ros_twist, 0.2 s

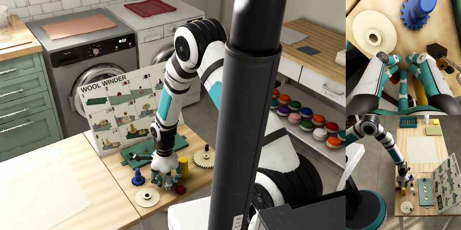R 516 130 25, 0 0 -100, 33 -95 0, 28, tips 0 -22 146, 20 -6 147, 13 17 147, -13 18 147, -21 -7 147. Base. Camera -314 341 960, 77 -23 -59, -28 -96 0

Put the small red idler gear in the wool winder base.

twist: {linear: {x: -0.017, y: -0.018, z: 0.064}, angular: {x: -0.01, y: 0.01, z: 0.61}}
gripper: {position: 0.028}
thumb: {thumb_x: 0.000, thumb_y: 0.000, thumb_z: 0.000}
index: {index_x: 0.000, index_y: 0.000, index_z: 0.000}
middle: {middle_x: 0.000, middle_y: 0.000, middle_z: 0.000}
ring: {ring_x: 0.000, ring_y: 0.000, ring_z: 0.000}
little: {little_x: 0.000, little_y: 0.000, little_z: 0.000}
cmd_vel: {linear: {x: 0.000, y: 0.000}, angular: {z: 0.00}}
